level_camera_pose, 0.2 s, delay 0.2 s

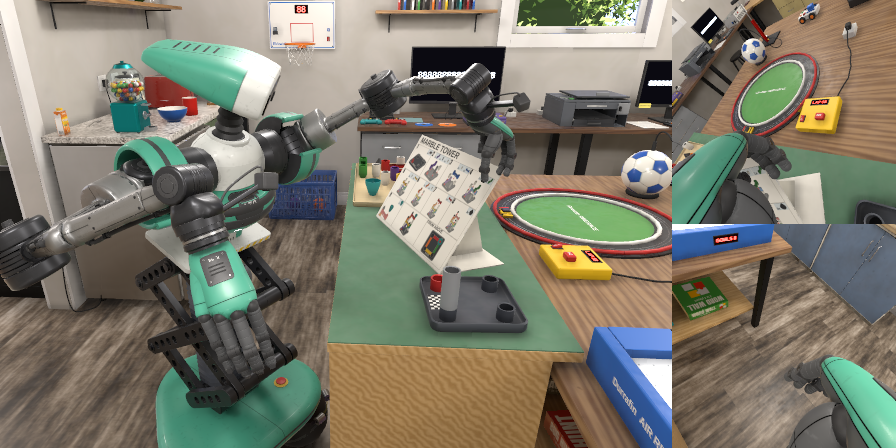R -115 387 547, 15 94 31, 37 24 -90, 96, tips 15 -12 123, 21 106 124, 4 106 125, -13 107 122, -28 104 102. L 348 295 997, 0 100 0, -75 0 -66, 57, tips 15 -10 124, 24 -82 125, 6 -83 125, -10 -41 66, -21 -39 60. Base. Camera 1338, 0 38 92, 100 0 0
R471597387515594531537524410096t500500500i500500500m500500500r500500500l500500500 L587574499500600500425500434057t500500500i500500500m500500500r500500500l500500500 B500500500

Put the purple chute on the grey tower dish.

R471597387515594531536524410096 L600570526501600500426500433058m500499500r500501500
